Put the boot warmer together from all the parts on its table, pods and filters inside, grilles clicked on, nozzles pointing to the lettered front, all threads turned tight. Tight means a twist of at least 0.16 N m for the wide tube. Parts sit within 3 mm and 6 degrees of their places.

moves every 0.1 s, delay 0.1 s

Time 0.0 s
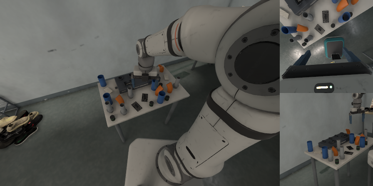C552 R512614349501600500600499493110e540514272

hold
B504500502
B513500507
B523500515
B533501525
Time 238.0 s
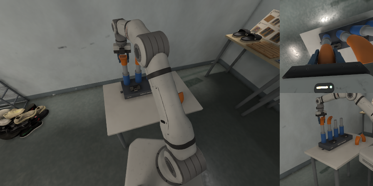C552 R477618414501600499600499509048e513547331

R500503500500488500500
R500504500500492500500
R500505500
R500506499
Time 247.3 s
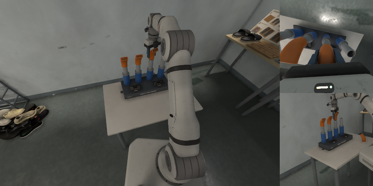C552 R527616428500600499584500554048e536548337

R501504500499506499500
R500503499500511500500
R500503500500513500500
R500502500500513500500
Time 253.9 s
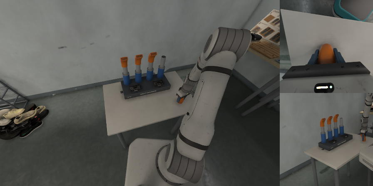C552 R588681372501600500412501452048e570543328

R500474500
R500479500
R500488500
R500496500
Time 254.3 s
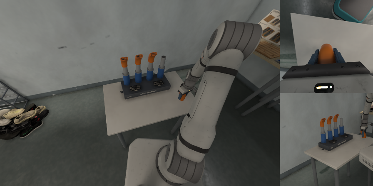C552 R588671372501600500412501452048e567537322

hold
hold
R494481508500485500500
R487462516500469500500
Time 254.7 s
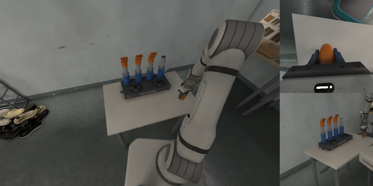C552 R588669372501600500413501451048e567537322

R480451522500459500500
R477450526500454501500
R476449529499453501500
R475448529499453500500
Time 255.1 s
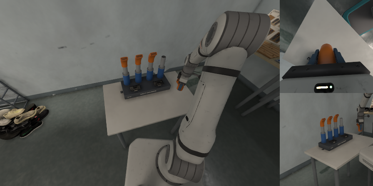C552 R580649382501600500458500409048e560530315

R474449530500453500500
R474451532500452501500
R475454536500452501500
R475458539500453500500
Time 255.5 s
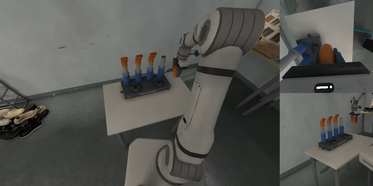C552 R569627396500600500527500404048e554528314

R475463544500453500500
R475470550500452500500
R478484556500452500500
R481496558500454500500
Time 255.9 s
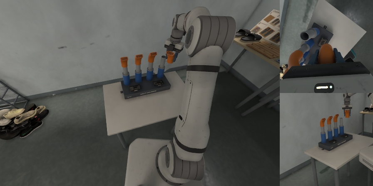C552 R559612415500600499583499444048e550534323

R486507551500460501500
R489513539500468501500
R495511521501482500500
hold
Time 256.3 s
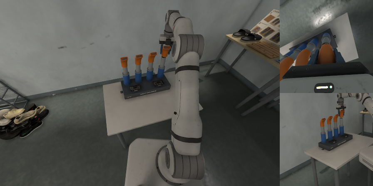C552 R553614434500600498600500495048e548553342

R500499500501499500500
hold
hold
hold
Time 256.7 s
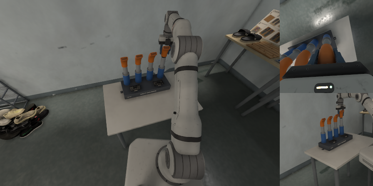C552 R553615435500600499600500497048e547555343

R501501499
R500504500
R500505499
R500505499
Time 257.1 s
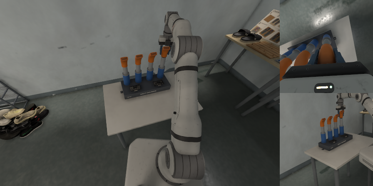C552 R553616435500600499600500497048e547555343

R500504499500495501500
R500503500500490501500
R500503500500487500500
R500502500500486500500
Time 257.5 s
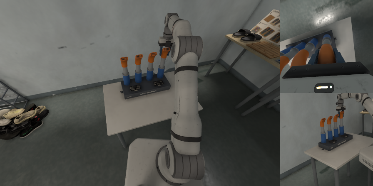C552 R553618435499600499600501507048e548555343

R500503500500487500500
R501503500500488500500
R500504499500492500500
R500505499
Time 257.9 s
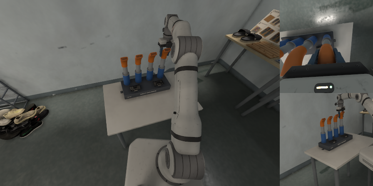C552 R553619435499600499597501525048e548555343

R500506500
R500506500
R500505500
R500504500
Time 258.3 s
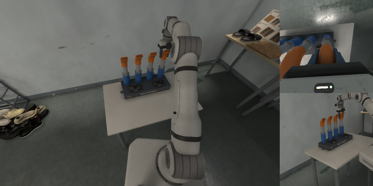C552 R553622435499600498597501526048e548556344

R500503500
R500502499500500500515
hold
hold
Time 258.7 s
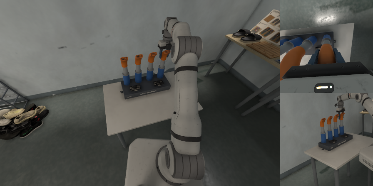C552 R553622435500600499597501526048e548556344

R500501500
hold
hold
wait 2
R500479500
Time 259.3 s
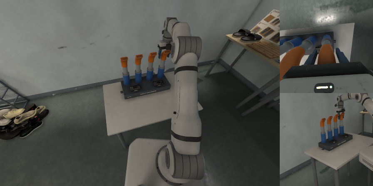C552 R553623435499600499597501526063e548556344

R500457500500500500527
R501440498
R502436494
R505443485500500499500
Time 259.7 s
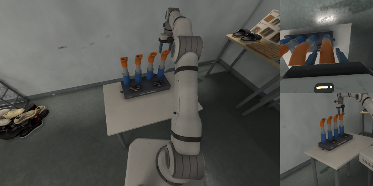C552 R553607435499600499597501526067e548555343

R507455473
R508472460
R508486451
R504490443
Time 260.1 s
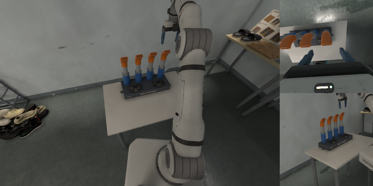C552 R555588424500600499597500526090e548543333

R500487437
R498490440
R497498450
R498503470
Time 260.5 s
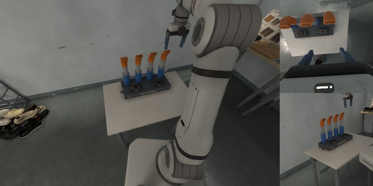C552 R556584399500600500597500526090e547524308

R499502488
hold
hold
hold
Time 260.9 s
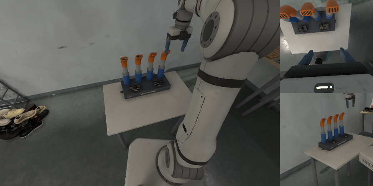C552 R555585391500600499597500526090e547521300

hold
hold
hold
R500500500
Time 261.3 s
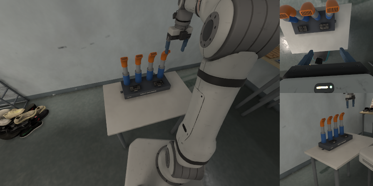C552 R555585391500600499597500526090e547521300

hold
hold
hold
hold
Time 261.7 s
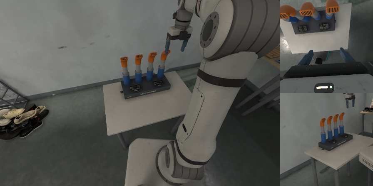C552 R555585391500600499597500526090e547521300

done
